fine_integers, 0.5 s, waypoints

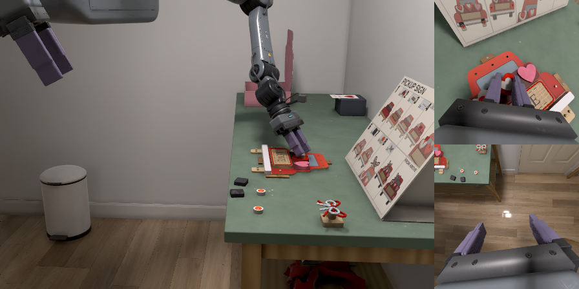R 353 -401 361, 32 30 -90, 70 -71 1, 94. L 427 376 39, 65 -11 -76, -17 -99 0, 25. Camera 953 -817 456, -55 78 -30, 82 58 0
35255,-40074,36122,-26946,-11136,-6274,9400,42657,37586,3901,28797,-2443,10754,2496

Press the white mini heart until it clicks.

35290,-40051,36115,-26937,-11150,-6273,9400,42665,37609,3709,28822,-2470,10810,3995
